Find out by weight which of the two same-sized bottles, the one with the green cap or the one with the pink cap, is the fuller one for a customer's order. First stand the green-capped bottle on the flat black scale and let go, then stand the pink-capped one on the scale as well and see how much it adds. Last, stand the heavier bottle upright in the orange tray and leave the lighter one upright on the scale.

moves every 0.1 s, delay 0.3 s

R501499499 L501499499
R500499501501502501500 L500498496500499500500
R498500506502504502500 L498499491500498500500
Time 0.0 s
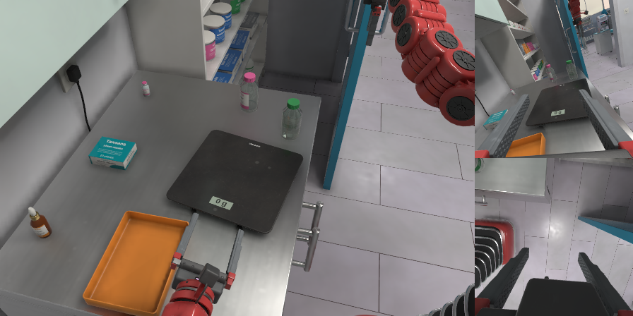C547 R605663538500600500524500597080e605599489 L495663361520511597594527478080e525636282

R495500512504508504500e503503503 L497499485500497500500
R492499518507511507500e505508503 L495499481500496500500
R489499521509513509500e504512500 L494498477500495500500
R486498520509513509500 L493498474500494500500
R484497517509513510500e499510494 L493499472500494500500
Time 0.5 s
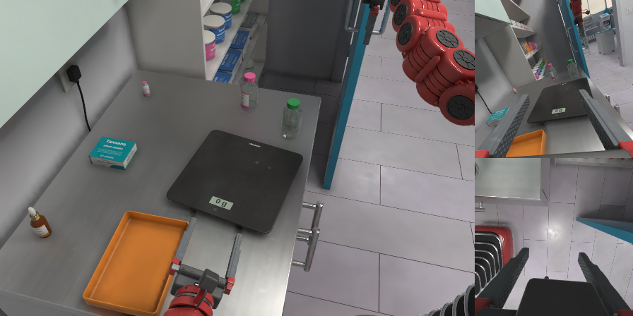C547 R604663540497600503530498596080e606599490 L494663358518511598594527480080e526636280

R481496513509512510500 L494499475500494500500
R476496509510512511500 L495500478500495500500
R469495504510511512500 L497499482500496500500
R467497498509510511500 L498499487
R469499493507508510500
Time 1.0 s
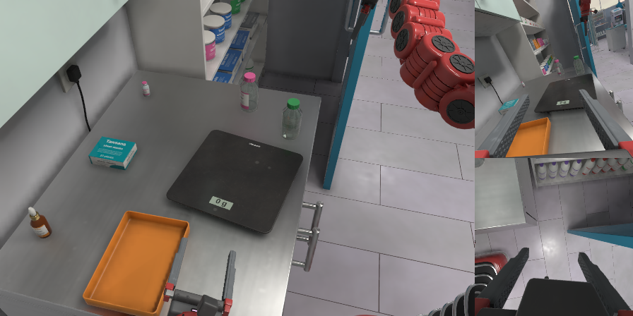C547 R597663548485598517548492588080e607603489 L491663348509511599596527488080e529635273

R473499491506506508500
R475499490505505507500
R476498490505504507500e522559498
R472501484505503506500e538568504
R466508474504502506500e545564503
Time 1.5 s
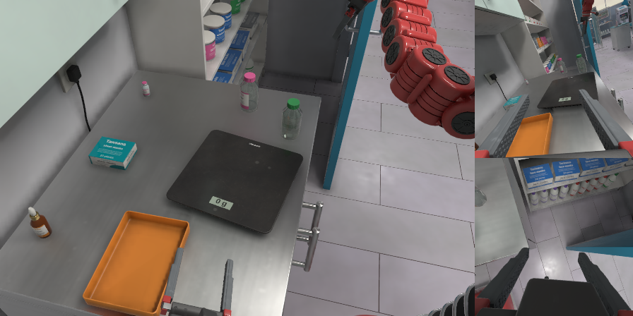C547 R584662547474592530560491580080e601607479 L489663344507511599596527491080e530635270

R457518460502500506500e542556498
R453523448501499507500e536546496
R454522445500500508500e526539497
R458520443500500508500e516533496 L501499499
R462520441499500508500
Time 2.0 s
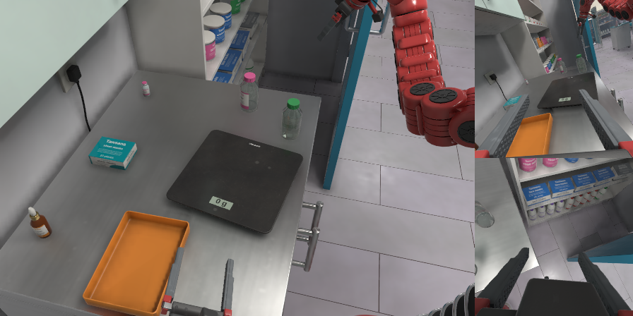C547 R571662540469586540566490575080e612627477 L490663344507511599596527491080e530635270

R467520440499500508500
R470520439499500507500
R476521437499500506500
R479521437e500512482
R485521439497499504500e501510484
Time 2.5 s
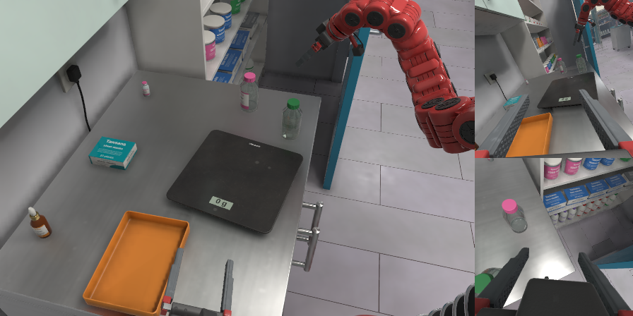C547 R554670516461582543568494573080e619641473 L490663344507511599596527491080e530634270

R490520443497500503500e502507484
R494516453e500506488
R497512465e501502490
R500507479e501498495
hold
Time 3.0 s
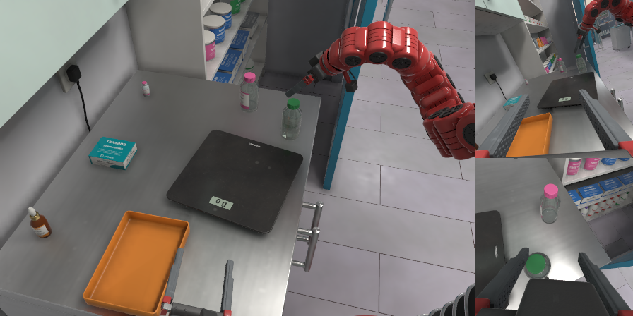C547 R546679490457579542568498573080e620646466 L490663344507511599596527491080e530635270

hold
hold
hold
hold
hold
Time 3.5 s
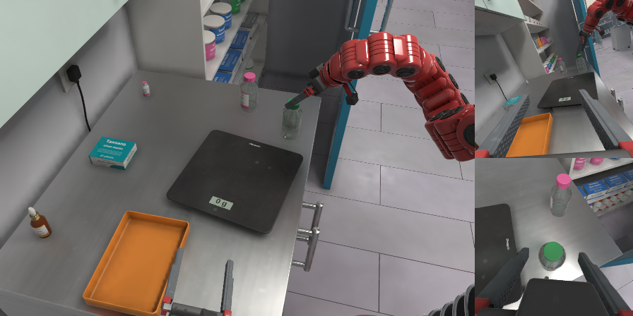C547 R546681483456580541568499573080e620646463 L490663344507511599596527491080e530634270

R501498500 L502498500
R502498500
L502498500
L502498500
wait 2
R499506501
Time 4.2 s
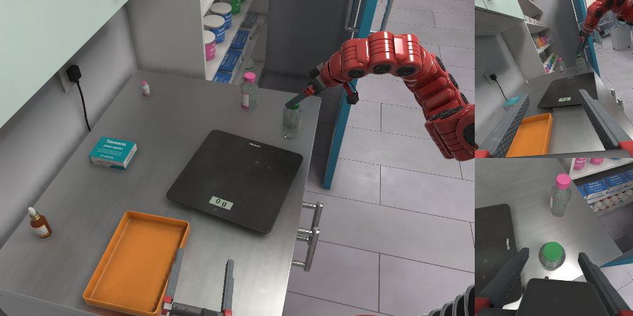C547 R546681483456580541568500573080e620646464 L490663344507511599596527491080e530634270

R497515502e499516494
R494528504e496527491
R492537506e495535488
R492542508500500500500e497538486
R494541508e496538486
R495535507500500501500e496533488
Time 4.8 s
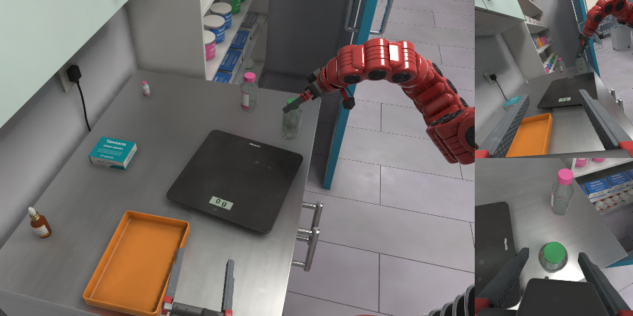C547 R544687484456580541568500574080e620650462 L490663344507511599596527491080e530634270

R497528505e497524491
R498521504e498516494
R499515503
hold
hold
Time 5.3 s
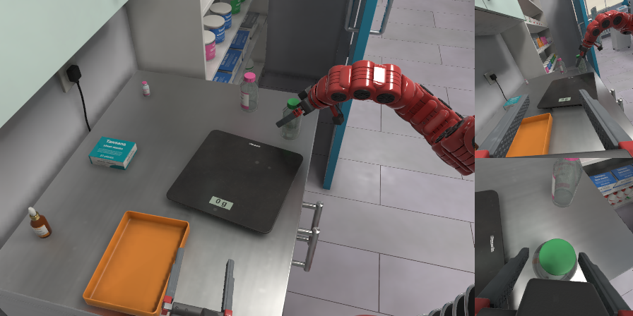C547 R541703487456580540568501574080e618664457 L490663344507511599596527491080e530634270

R501500500
R501499500500500500464
hold
hold
hold
hold
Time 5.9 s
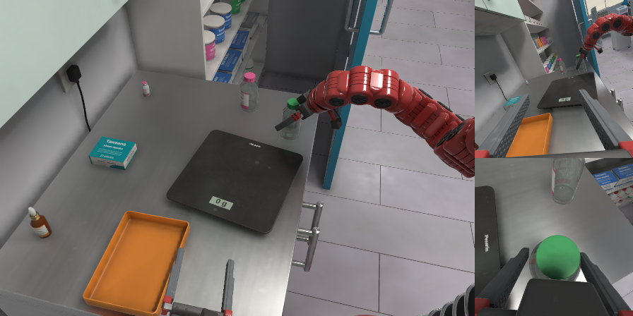C547 R541706487455580541568500574080e618667456 L490663344507511599596527491080e530634270

hold
hold
R501494500
R501488500
R501480500
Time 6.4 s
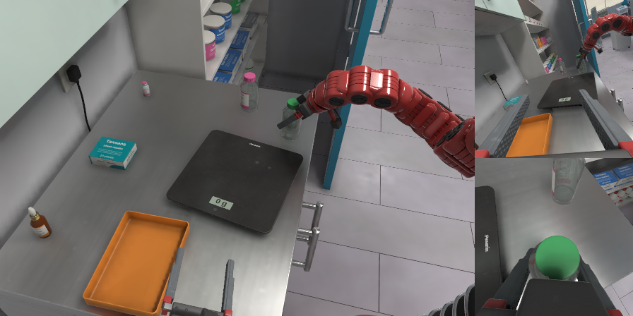C547 R540706487455580541568500574058e618667456 L490663344507511599596527491080e530634270

R501475500
R501474500
R501478499
R501486500
R500492500
